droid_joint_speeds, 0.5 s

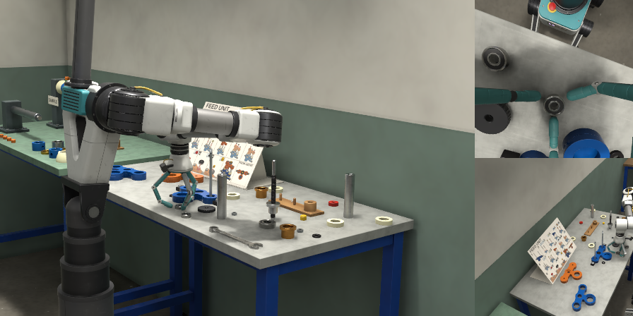R joints 87 20 -102 133 74 -85 34, 363 56 -19, 0 0 -100, 17 99 0, 44, tips 0 -28 168, 25 14 167, -24 14 167. Torso joints 286. Base. Camera -831 -1868 644, 58 79 -21, 80 -59 1

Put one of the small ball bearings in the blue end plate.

[-0.01, 0.00, -0.01, 0.00, -0.01, 0.00, 0.00, 0.82, 0.000, 0.017, -0.001, -0.014, -0.008, 0.000, 0.014, -0.008, 0.000, 0.000, 0.000, 0.000, 0.000]
